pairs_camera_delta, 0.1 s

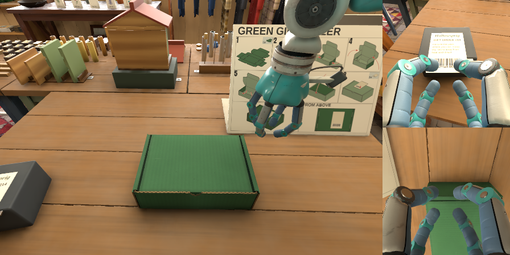R 159 -2 386, 0 75 67, -71 47 -53, 30, tips 0 -22 123, 21 0 123, 0 21 123, -22 0 123. L -362 162 238, -18 -32 93, 65 -75 -13, 30, tips 0 22 123, 22 0 123, 0 -21 123, -22 0 123. Base. Head 0 42. Camera 395, 0 -74 -67

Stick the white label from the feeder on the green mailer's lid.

R: position x=+0 y=+0 z=+0 grip=+1 thumb thumb_x=+0 thumb_y=+0 thumb_z=-1 index index_x=+0 index_y=+0 index_z=+0 middle middle_x=+0 middle_y=+1 middle_z=+0 ring ring_x=-1 ring_y=+0 ring_z=+0 | L: position x=-1 y=+9 z=+16 rotation rx=+6.7 ry=-0.5 rz=+0.9 grip=-1 thumb thumb_x=+0 thumb_y=+0 thumb_z=+0 index index_x=+0 index_y=+0 index_z=+0 middle middle_x=+0 middle_y=+0 middle_z=+0 ring ring_x=+0 ring_y=+0 ring_z=+0 | base forward=+0 left=+0 turn_left=+0.0
